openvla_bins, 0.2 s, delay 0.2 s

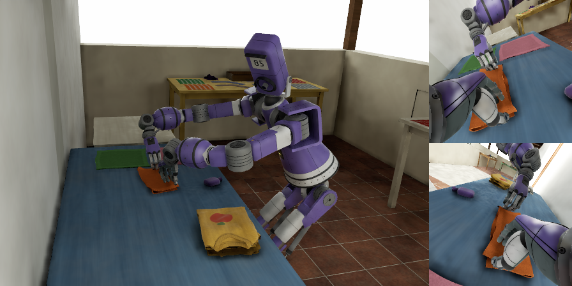R -274 106 1878, 12 93 34, 26 30 -92, 35, tips 15 22 124, 21 72 125, 4 72 125, -13 72 122. L -184 164 1696, 12 90 43, 55 30 -78, 30, tips 15 -24 124, 21 -69 126, 4 -70 125, -13 -70 122. Base. Camera 1560, 5 -94 -32

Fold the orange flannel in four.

131 114 128 127 143 140 92 128 128 128 128 128 128 128 128 128 128 128 128 132 119 119 125 114 129 81 128 128 128 128 128 128 128 128 128 128 128 128 128 128 128
